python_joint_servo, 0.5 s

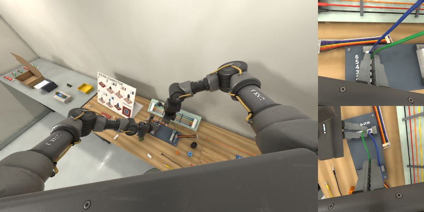R joints 80 19 -114 100 -57 -17 112, 469 -110 167, 8 12 -99, 83 -56 0, 2. L joints 59 9 -121 80 -5 -33 89, 496 -45 60, 42 -48 -76, -75 -66 0, 5. Torso joints 923. Base. Camera 123 -11 830, 59 -8 -80, -14 -99 0
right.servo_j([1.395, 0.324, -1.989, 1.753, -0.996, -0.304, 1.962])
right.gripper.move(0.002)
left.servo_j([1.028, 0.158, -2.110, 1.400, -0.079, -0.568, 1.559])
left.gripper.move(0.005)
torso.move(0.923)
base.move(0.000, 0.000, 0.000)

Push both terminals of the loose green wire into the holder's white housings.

right.servo_j([1.394, 0.324, -1.989, 1.748, -0.994, -0.300, 1.957])
right.gripper.move(0.000)
left.servo_j([0.992, 0.143, -2.117, 1.332, -0.054, -0.530, 1.538])
left.gripper.move(0.000)
